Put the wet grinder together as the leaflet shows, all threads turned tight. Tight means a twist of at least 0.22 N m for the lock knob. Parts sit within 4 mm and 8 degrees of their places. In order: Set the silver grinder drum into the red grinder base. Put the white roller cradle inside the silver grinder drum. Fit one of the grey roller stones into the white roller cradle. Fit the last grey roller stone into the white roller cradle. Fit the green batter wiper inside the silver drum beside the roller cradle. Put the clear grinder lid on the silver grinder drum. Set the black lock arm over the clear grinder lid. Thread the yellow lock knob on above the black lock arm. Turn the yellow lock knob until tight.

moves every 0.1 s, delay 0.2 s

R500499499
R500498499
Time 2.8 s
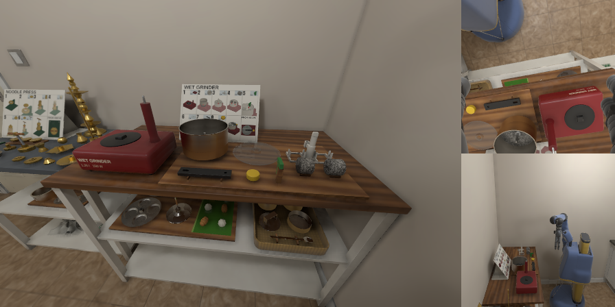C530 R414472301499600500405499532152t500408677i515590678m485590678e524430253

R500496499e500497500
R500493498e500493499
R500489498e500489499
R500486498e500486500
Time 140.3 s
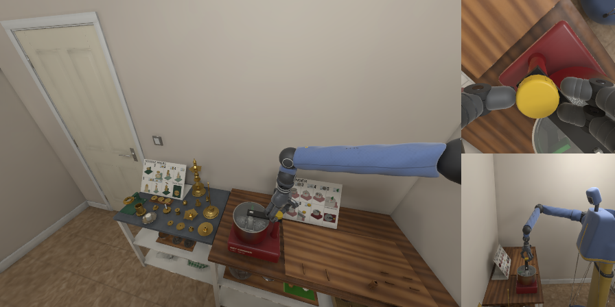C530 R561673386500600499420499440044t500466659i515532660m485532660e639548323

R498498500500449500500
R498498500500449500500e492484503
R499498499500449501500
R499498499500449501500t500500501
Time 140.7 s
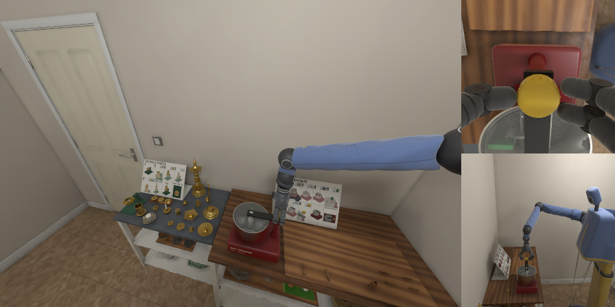C530 R561673386500600499472500404043t500466658i515532660m485532660e636542324

R499499499500449501500e491484503
R499499500500449500500
R499498500500449500500
R499499499500449500500
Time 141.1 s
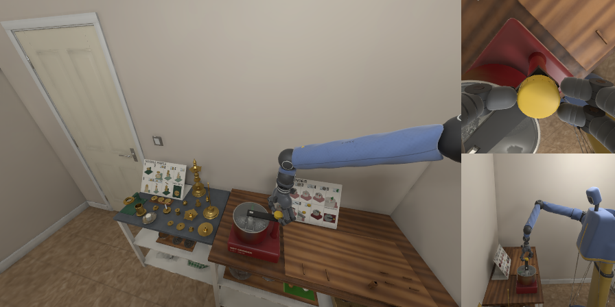C530 R561673386500600500552500415043t500466659i515532660m485532660e632535325

R499498499500449501500e489482502
R499498499500448501500
R499497499500447501500
R499499499500447500500
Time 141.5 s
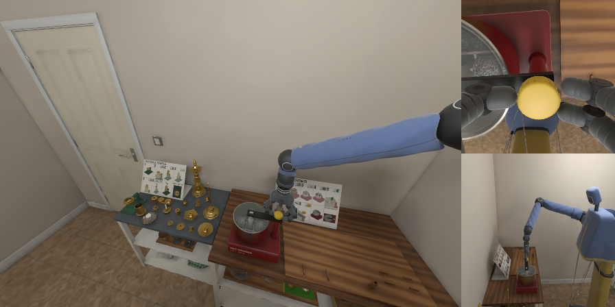C530 R561673386501600500596500472043t500466659i515532660m485532660e628527326

R499499499500448500500e485483503
R499498500500462500500
R499498500500482500500
hold
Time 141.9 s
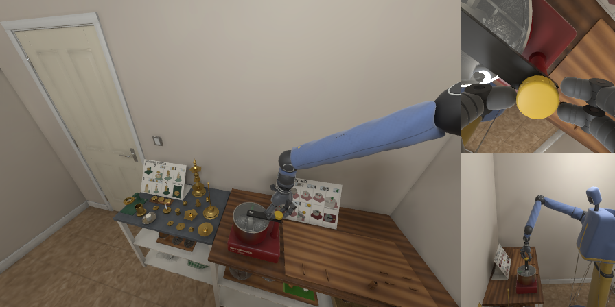C530 R561673386500600501589499545043t500466659i515532660m485532660e622518327

hold
R499499499500502500500t500501499i500498500m500498500e505507500
R498499499500503500500i500495500m500495500e508512500
R498499499500505500500m500495500e511515499
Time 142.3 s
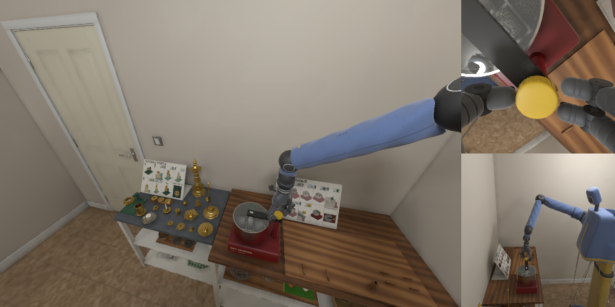C530 R561673386500600501585499552043t500466659i515532660m485532660e621516327

R499499499500508500500t500501500i500495500m500495500e510516499
R499499500500516500500i500495500m500495500
R499498500500525500500i500495500m500500499
R498499499500537499500t500504499i500499499m500499499
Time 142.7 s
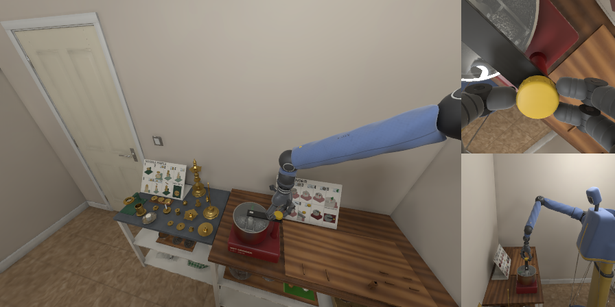C530 R561673386500600501590500544038t500467659i515527660m485527660e624521326

R498499499500546499500t500509497i500497498m500495498
R498499499500551499500t500512495i500493496m500491497
R498499499500552499500t500512495i500491496m500490496
R498499499500552499500t500512495i500490496m500489496e509519499
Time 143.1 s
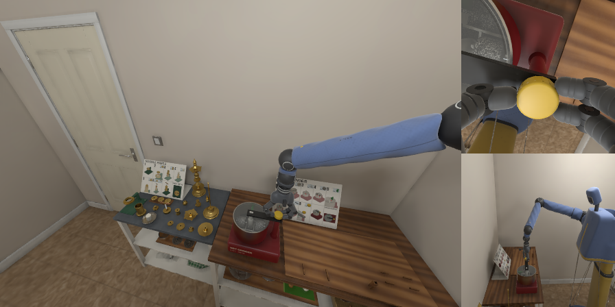C530 R561673386500600500600500498036t500468659i515526660m485527660e629527325

R498498500501551499500
R498498500501551499500
R498499499500552499500
R498499500500551500500e506518499
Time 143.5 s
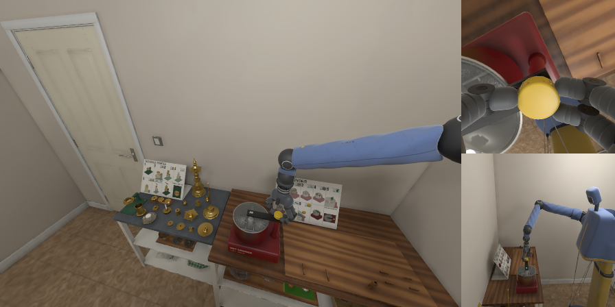C530 R561673386501600500566500424034t500470658i515526660m485526660e633535325

R498499500500548500500e502508500
R498498500501546499500
R497498500500548499500
R497499500500551499500e506516498
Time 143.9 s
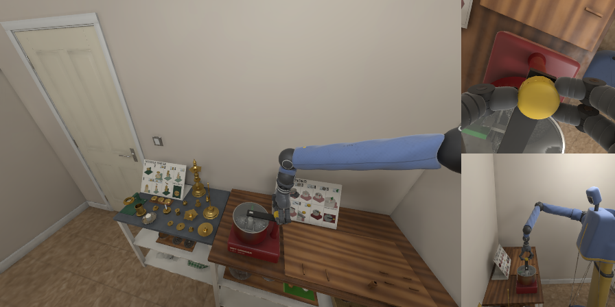C530 R561674386500600499500499400034t500470658i515526660m485526660e635541324

R498499500500552499500
R497498500500551499500
R497499500500551499500
R497498500500552499500e503516499
